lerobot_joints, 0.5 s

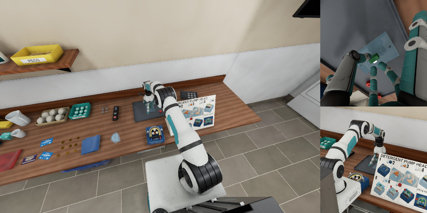R joints -10 70 52 0 57 97, 759 123 47, 0 0 -100, 4 -100 0, 26, tips 0 -21 147, 112 -37 130, 12 17 147, -12 17 146, -111 -36 131. Torso joints 766. Base. Camera 20 171 881, 63 -14 -76, -21 -98 0
{"j1.pos": -9.9, "j2.pos": 70.5, "j3.pos": 52.4, "j4.pos": 0.0, "j5.pos": 56.9, "j6.pos": 97.5, "grip.pos": 16, "thumb_x.pos": 0.0, "thumb_y.pos": -21.2, "thumb_z.pos": 146.5, "index_x.pos": 111.9, "index_y.pos": -36.6, "index_z.pos": 130.0, "middle_x.pos": 12.2, "middle_y.pos": 16.7, "middle_z.pos": 146.6, "ring_x.pos": -12.0, "ring_y.pos": 16.7, "ring_z.pos": 146.4, "little_x.pos": -111.4, "little_y.pos": -36.1, "little_z.pos": 130.6, "t1.pos": 765.8, "forward.pos": 0.0, "left.pos": 0.0, "turn_left.pos": 0.0}

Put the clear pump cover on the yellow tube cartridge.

{"j1.pos": -9.7, "j2.pos": 72.4, "j3.pos": 51.2, "j4.pos": 0.0, "j5.pos": 56.1, "j6.pos": 97.3, "grip.pos": 11, "thumb_x.pos": 0.0, "thumb_y.pos": -16.2, "thumb_z.pos": 146.5, "index_x.pos": 112.8, "index_y.pos": -36.8, "index_z.pos": 128.7, "middle_x.pos": 9.2, "middle_y.pos": 12.7, "middle_z.pos": 146.6, "ring_x.pos": -9.0, "ring_y.pos": 12.7, "ring_z.pos": 146.4, "little_x.pos": -112.9, "little_y.pos": -36.6, "little_z.pos": 129.0, "t1.pos": 765.8, "forward.pos": 0.2, "left.pos": 0.0, "turn_left.pos": 0.0}
